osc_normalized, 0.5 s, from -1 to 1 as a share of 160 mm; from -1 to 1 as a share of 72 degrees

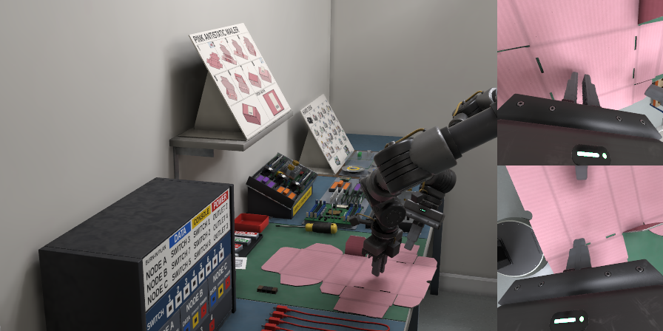R 456 -58 62, 27 37 -89, 96 -8 26, 0. L 506 79 35, 16 -28 -95, -38 -90 20, 10. Base. Camera 58 1805 814, 42 -87 -27, -90 -43 -1

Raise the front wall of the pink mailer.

[-0.527, -0.013, -0.297, -0.022, -0.068, -0.024, 1.00, 0.144, 0.008, -0.131, 0.005, 0.031, 0.259, 1.00, 0.000, 0.000, 0.000]
